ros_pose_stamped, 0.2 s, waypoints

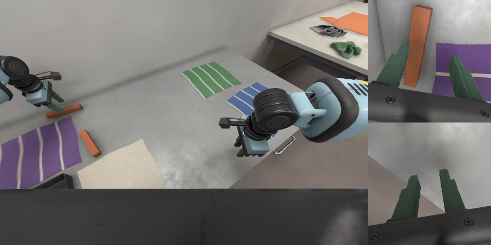R 363 -193 888, -1 0 -100, 100 0 -1, 27. L 583 566 875, 15 6 -99, -91 -38 -16, 54. Base. Head 0 55. Camera 182 0 1309, 57 0 -82, 0 -100 0
right_pose: {position: {x: 0.3628, y: -0.1929, z: 0.8884}, orientation: {x: -0.708, y: -0.707, z: 0.003, w: 0.003}}
right_gripper: {position: 0.0274}
left_pose: {position: {x: 0.5830, y: 0.5658, z: 0.8748}, orientation: {x: -0.829, y: 0.553, z: -0.046, w: 0.065}}
left_gripper: {position: 0.0541}
base: {forward: 0.0000, left: 0.0000, turn_left: 0.000}
head: {pan: -0.001, tilt: 0.960}

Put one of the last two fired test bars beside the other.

right_pose: {position: {x: 0.3627, y: -0.1927, z: 0.8884}, orientation: {x: -0.708, y: -0.707, z: 0.003, w: 0.003}}
left_pose: {position: {x: 0.5878, y: 0.5919, z: 0.8723}, orientation: {x: -0.833, y: 0.546, z: -0.052, w: 0.075}}
base: {forward: -0.0001, left: -0.0001, turn_left: 0.000}
head: {pan: 0.000, tilt: 0.959}
